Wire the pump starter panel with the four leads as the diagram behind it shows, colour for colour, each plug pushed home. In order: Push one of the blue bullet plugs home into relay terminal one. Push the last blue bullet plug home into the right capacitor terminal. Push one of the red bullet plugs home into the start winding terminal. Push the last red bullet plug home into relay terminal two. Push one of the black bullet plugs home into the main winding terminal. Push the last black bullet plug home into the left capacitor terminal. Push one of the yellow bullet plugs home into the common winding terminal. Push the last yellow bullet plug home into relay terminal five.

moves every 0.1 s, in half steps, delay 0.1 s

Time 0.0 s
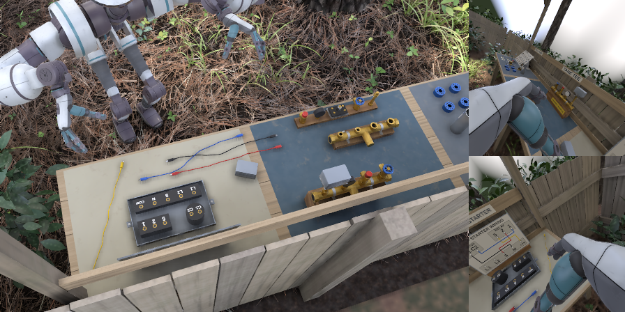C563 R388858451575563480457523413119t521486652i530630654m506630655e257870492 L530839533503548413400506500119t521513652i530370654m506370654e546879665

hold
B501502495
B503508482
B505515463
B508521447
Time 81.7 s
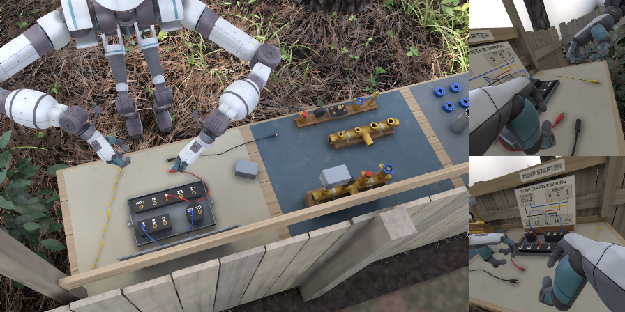C563 R416897449564574518527500404012t524535633i526581635m509554593e264862503 L470914445463593492541523588012t524465633i526419635m509446593e558887569

L510516510527458533500
L510518510525456532500
L506520510525456532500
L504522509524458531500
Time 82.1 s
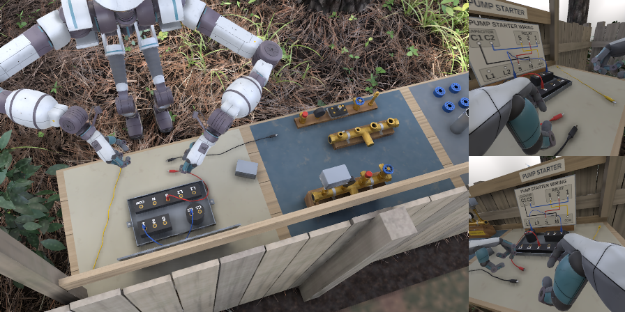C563 R416898449564574518527500404012t524535633i526581635m509554593e264862503 L471917447444583495507511599012t524465633i526419635m509446593e560890575

L504520505519468527500
L503518502514478517500
L502512501507488508500
L499504502503494504500
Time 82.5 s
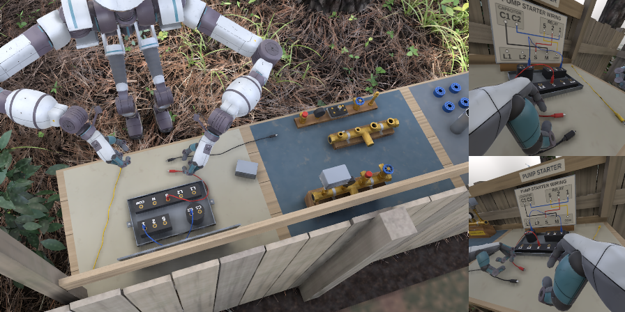C563 R416898449564574518527500404012t524535633i526581635m509554593e264862503 L471920448434575492489500599012t524465633i526419635m509446593e561893579

hold
hold
hold
L491506495500502500500t500498500i500503500
L482510492500504500500t500500499i500501500
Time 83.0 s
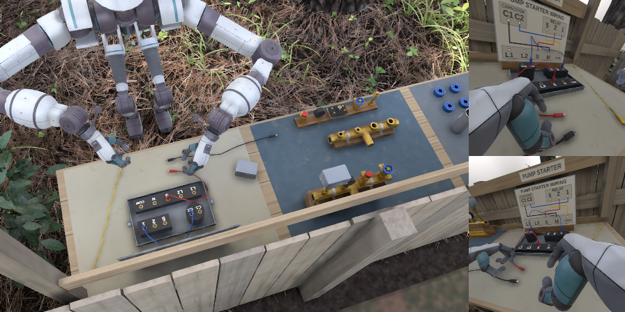C563 R416898449564574518527500404012t524535633i526581635m509554593e264862503 L471920448434574492488500599012t524465633i526419635m509446593e561893579

L473516487500506500500t500497499i500504499m500500498e489506475
L470518483500506500500t500499500i500501500m500500501
L472520480500506500500i500502499m500500501
L474524481500508500500t501497499i501504498m500500498
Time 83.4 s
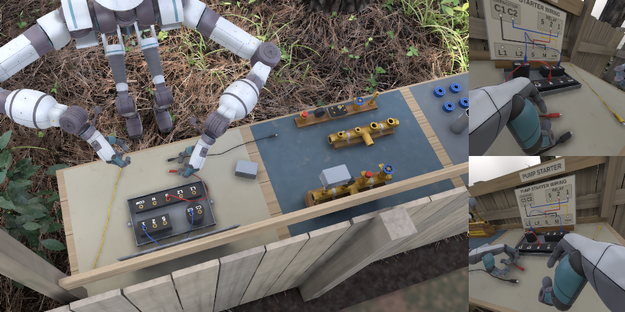C563 R416898449564574518527500404012t524535633i526581635m509554593e264862503 L466923446433574495492500600009t524463633i526422635m509446592e558895573

L484522484500508500500t500499500i500500501m500499500
L490516490t500499500i500501500
L497508494500502500500i499498501m500500502
L497504496t500500501
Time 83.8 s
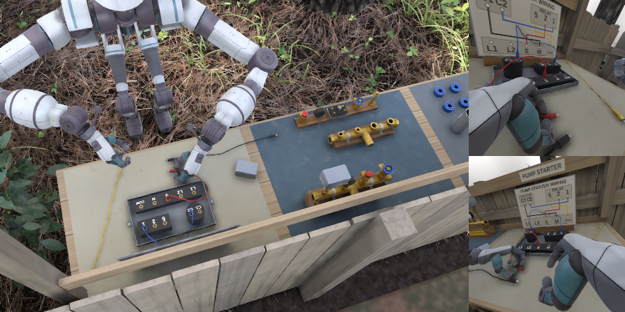C563 R416898449564574518527500404012t524535633i526581635m509554593e264862503 L462927443433574498496500600007t525461632i526423635m509445592e555897570

Lt499500501
hold
hold
hold
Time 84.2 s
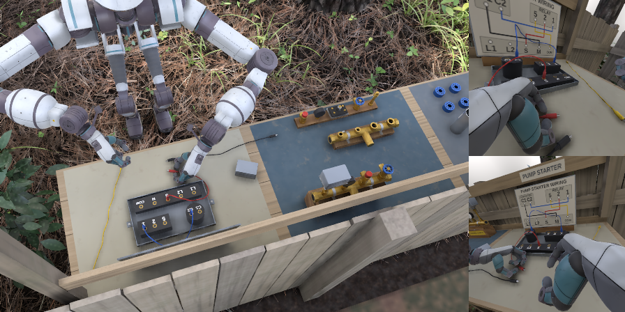C563 R416898449564574518527500404012t524535633i526581635m509554593e264862503 L462927442433574498497500600007t525462633i526422635m509446593e555897569

hold
L498496499
L497492501t498500501
hold
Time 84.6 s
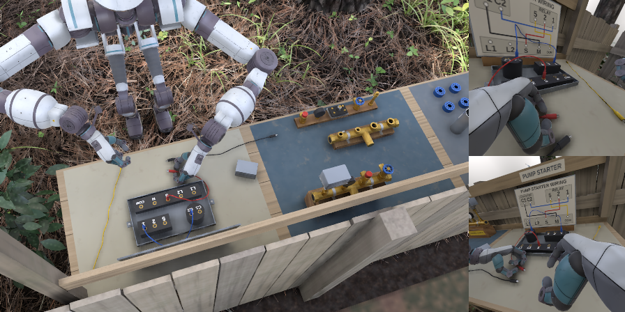C563 R416898449564574518527500404012t524535633i526581635m509554593e264862503 L462927442433574498497500600007t524462633i526422635m509446593e555897569

L497498501t500500499
L498504499t501500499
L500508500
hold
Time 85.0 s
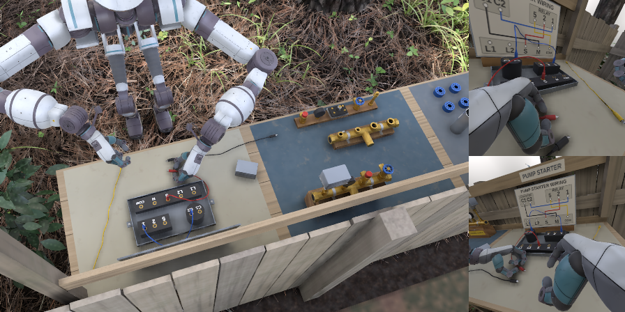C563 R416898449564574518527500404012t524535633i526581635m509554593e264862503 L462927442433574498497500600007t524462633i526422635m509446593e555897569

L500504500
hold
hold
Lt499500501
